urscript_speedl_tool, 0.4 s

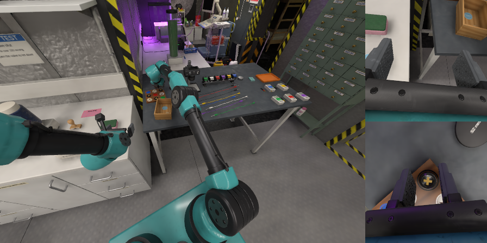R -182 564 887, 12 88 46, 96 1 -26, 38. L -294 455 361, -8 39 92, 100 0 9, 94. Camera 604, 0 75 66, 100 0 0

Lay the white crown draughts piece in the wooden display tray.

speedl(in_tool([-0.016, 0.036, -0.126, 0.03, -0.19, -0.54]), a=5) # right
rq_move(152) # right
speedl(in_tool([0.000, 0.000, 0.000, 0.00, 0.00, 0.00]), a=5) # left
rq_move(0) # left
